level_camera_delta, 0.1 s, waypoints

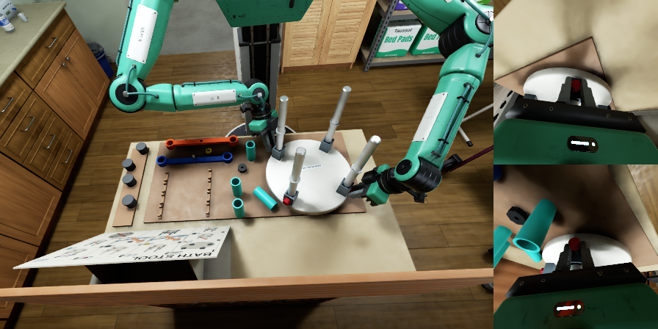R 50 701 528, 24 89 -39, 58 19 79, 19. L 305 702 340, -35 90 24, -56 0 -83, 18. Base. Camera 766, -5 84 54, 100 5 0

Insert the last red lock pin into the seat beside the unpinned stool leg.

R497499501500500500512 L503501498499499500482 B500501500
